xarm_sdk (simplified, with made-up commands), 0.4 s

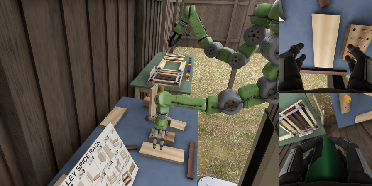R 590 -434 518, 44 -19 -88, 33 94 -4, 18, tips 19 -16 145, 18 18 145, -18 18 145, -18 -18 145. L 513 214 95, 0 1 -100, 6 -100 -1, 117, tips 18 66 146, 18 -66 147, -18 -66 147, -18 67 147. Base. Camera 377 1061 790, 27 -86 -43, -95 -31 3
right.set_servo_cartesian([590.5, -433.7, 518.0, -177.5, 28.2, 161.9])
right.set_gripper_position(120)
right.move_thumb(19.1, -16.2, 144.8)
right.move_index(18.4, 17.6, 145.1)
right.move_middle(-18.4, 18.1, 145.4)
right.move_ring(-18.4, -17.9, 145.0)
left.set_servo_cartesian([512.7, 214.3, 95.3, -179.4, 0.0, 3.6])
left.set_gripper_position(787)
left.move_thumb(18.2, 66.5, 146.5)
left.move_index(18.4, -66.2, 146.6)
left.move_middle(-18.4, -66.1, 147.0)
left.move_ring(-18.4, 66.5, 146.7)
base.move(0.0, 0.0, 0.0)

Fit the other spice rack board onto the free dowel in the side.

right.set_servo_cartesian([589.8, -432.9, 518.8, -177.4, 28.2, 162.0])
right.set_gripper_position(19)
right.move_thumb(17.4, 12.0, 128.8)
right.move_index(19.4, -24.3, 118.1)
right.move_middle(-17.4, -24.0, 118.4)
right.move_ring(-17.4, 23.2, 120.0)
left.set_servo_cartesian([468.0, 221.5, 75.4, -180.3, 0.0, 1.9])
left.set_gripper_position(786)
left.move_thumb(18.9, 66.2, 146.8)
left.move_index(18.4, -66.9, 147.1)
left.move_middle(-18.4, -65.6, 146.8)
left.move_ring(-18.4, 66.9, 146.6)
base.move(0.1, 0.1, 0.0)
